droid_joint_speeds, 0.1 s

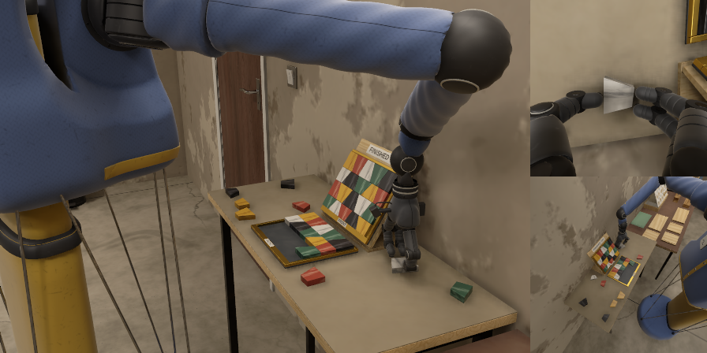R joints 77 65 -109 109 -63 -15 76, 591 -458 20, 0 0 -100, 57 82 0, 47, tips 0 -35 159, 15 34 160, -15 34 160. Torso joints 842. Base. Camera -412 -1162 669, 60 73 -33, 76 -64 -4

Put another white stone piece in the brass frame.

[-0.03, 0.00, 0.00, -0.01, 0.03, -0.02, -0.01, 0.75, 0.000, 0.000, 0.000, 0.000, 0.000, 0.000, 0.000, 0.000, 0.000, 0.000, 0.000, 0.000, 0.00]
